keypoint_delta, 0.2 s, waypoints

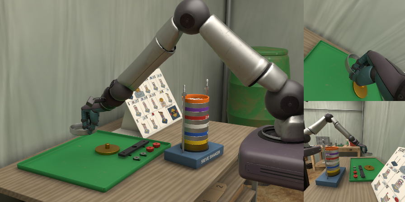R -233 409 1294, -19 97 17, -73 -26 63, 0, tips 15 37 124, 20 53 126, 4 51 124, -13 52 122, -28 49 109. Base. Camera 551, 0 23 97, 100 0 0

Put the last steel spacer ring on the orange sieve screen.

R543478510499500498497500496t498511497i500492497m500500500r501497499l500501500 B500500500
